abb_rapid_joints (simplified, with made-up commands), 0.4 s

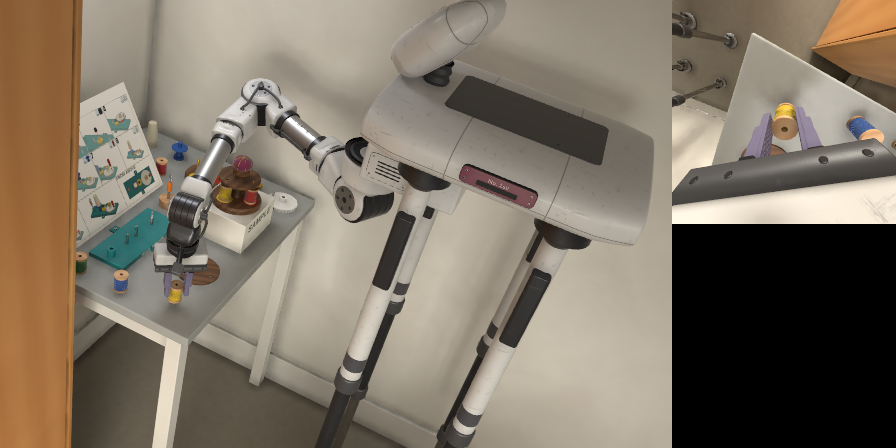R joints 28 98 -108 128 -94 71 -30, 547 203 51, -1 -1 -100, 77 64 -1, 31. Torso joints 673. Base. Camera -38 1296 1170, 20 -80 -57, -90 -38 23
MoveAbsJ [27.7,98.0,-107.7,128.3,-94.3,71.5,-29.7], v10, fine, tool0;
g_MoveTo 30.8;
Set_torso [673.5];
Set_base [0.0,0.0,0.0];

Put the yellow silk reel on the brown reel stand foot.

MoveAbsJ [35.7,104.9,-96.0,130.3,-82.0,76.2,-31.6], v300, fine, tool0;
g_MoveTo 25.1;
Set_base [-0.1,0.0,0.0];
